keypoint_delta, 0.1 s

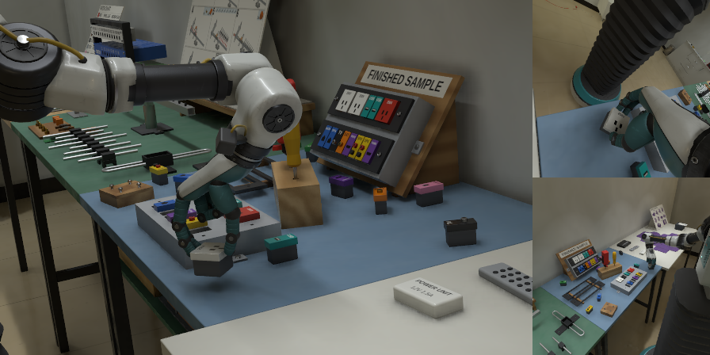R -119 394 1175, 0 100 0, -92 0 39, 40, tips 15 20 124, 23 75 125, 6 75 125, -10 40 61, -21 40 55. Base. Camera 455, -3 25 97, 99 10 0

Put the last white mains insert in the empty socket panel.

R499461518483500500517500501t501517497i499491498m500492498r500500498l500499499 B500500500
